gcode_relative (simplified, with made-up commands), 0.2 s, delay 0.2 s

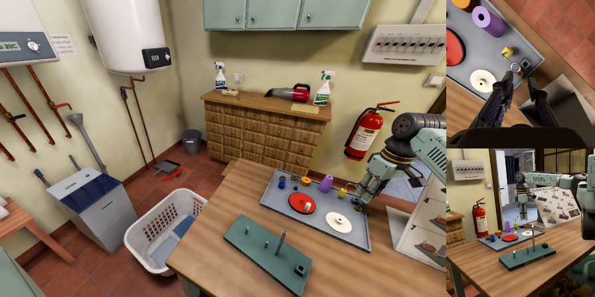R 790 -193 928, 0 0 -100, 66 -75 0, 28. Base. Camera 233 43 1364, 72 40 -57, 49 -87 0

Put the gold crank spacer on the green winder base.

G91 G1 X-2.2 Y-0.2 Z-20.0
